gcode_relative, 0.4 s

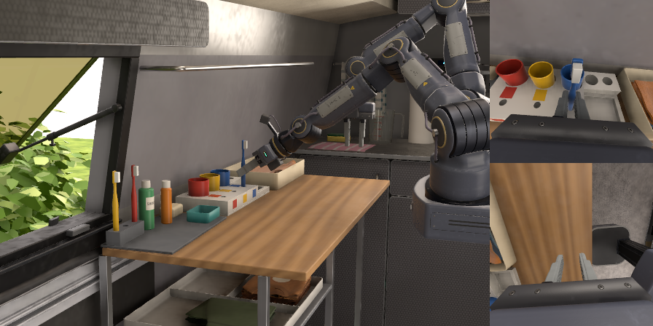R 391 -285 982, 0 0 -100, -100 0 0, 30. L 662 -54 914, 82 0 -57, -1 -100 0, 11. Base. Camera 6 1689 1239, 35 -92 -16, -94 -35 0

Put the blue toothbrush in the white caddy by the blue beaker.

T2 G91 G1 X-0.2 Y-0.8 Z-7.3 A0.0 B0.0 C0.0 S8.6
